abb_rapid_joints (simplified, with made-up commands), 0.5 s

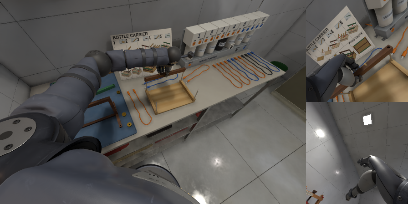R joints 137 20 -67 101 22 -77 70, 418 17 908, 98 20 -2, 1 5 100, 96, tips 15 -12 123, 21 106 124, 4 106 125, -13 107 122, -28 104 102. L joints 75 28 -86 77 41 -84 92, 669 194 140, 0 -2 -100, -78 -63 1, 12, tips 15 -33 125, 21 -60 126, 4 -60 126, -13 -57 122, -27 -56 109. Torso joints 744. Base. Head 25 55. Camera 116 30 645, 52 24 -82, 42 -91 0
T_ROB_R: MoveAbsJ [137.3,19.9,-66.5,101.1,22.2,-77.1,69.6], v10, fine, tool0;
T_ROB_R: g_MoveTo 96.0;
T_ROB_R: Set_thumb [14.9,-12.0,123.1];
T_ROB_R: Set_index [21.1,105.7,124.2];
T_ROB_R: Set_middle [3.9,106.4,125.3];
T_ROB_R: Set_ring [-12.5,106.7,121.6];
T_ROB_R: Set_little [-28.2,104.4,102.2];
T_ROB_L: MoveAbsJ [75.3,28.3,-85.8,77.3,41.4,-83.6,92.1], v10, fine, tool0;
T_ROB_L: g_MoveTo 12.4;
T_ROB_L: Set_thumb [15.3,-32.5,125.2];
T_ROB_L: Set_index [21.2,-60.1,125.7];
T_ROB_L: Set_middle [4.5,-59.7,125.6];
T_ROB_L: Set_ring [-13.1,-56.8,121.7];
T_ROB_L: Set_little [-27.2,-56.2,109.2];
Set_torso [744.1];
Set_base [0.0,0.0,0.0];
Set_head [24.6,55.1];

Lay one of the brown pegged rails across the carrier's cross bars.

T_ROB_R: Set_index [21.1,105.6,124.3];
T_ROB_R: Set_ring [-12.6,106.7,121.6];
T_ROB_L: MoveAbsJ [72.8,27.4,-86.3,75.2,39.4,-81.1,92.9], v60, fine, tool0;
T_ROB_L: g_MoveTo 0.0;
T_ROB_L: Set_thumb [15.4,-40.9,122.8];
T_ROB_L: Set_index [20.9,-54.7,124.0];
T_ROB_L: Set_middle [4.5,-59.3,125.5];
T_ROB_L: Set_ring [-12.8,-56.0,121.7];
T_ROB_L: Set_little [-27.3,-56.2,109.2];
Set_head [24.7,54.9];
